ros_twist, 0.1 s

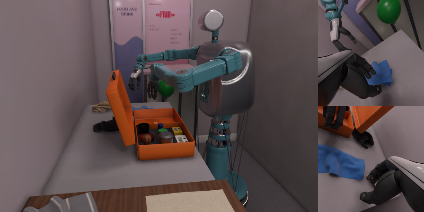R 555 -251 930, 1 0 -100, 67 74 1, 34, tips 15 22 125, 21 71 126, 4 72 125. L 454 -32 921, 0 1 -100, -29 96 1, 29, tips 15 -24 124, 21 -68 126, 4 -69 125. Base. Camera 620 1407 1340, -13 -94 -31, -99 14 0

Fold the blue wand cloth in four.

right_twist: {linear: {x: -0.075, y: -0.105, z: 0.004}, angular: {x: 0.01, y: 0.02, z: 0.58}}
right_gripper: {position: 0.034}
right_thumb: {thumb_x: 0.000, thumb_y: 0.000, thumb_z: 0.000}
right_index: {index_x: 0.000, index_y: 0.000, index_z: 0.000}
right_middle: {middle_x: 0.000, middle_y: 0.000, middle_z: 0.000}
left_twist: {linear: {x: -0.004, y: -0.193, z: -0.073}, angular: {x: -0.02, y: 0.02, z: -0.50}}
left_gripper: {position: 0.028}
left_thumb: {thumb_x: 0.000, thumb_y: 0.000, thumb_z: 0.000}
left_index: {index_x: 0.000, index_y: 0.000, index_z: 0.000}
left_middle: {middle_x: 0.000, middle_y: 0.000, middle_z: 0.000}
cmd_vel: {linear: {x: 0.000, y: 0.000}, angular: {z: 0.00}}
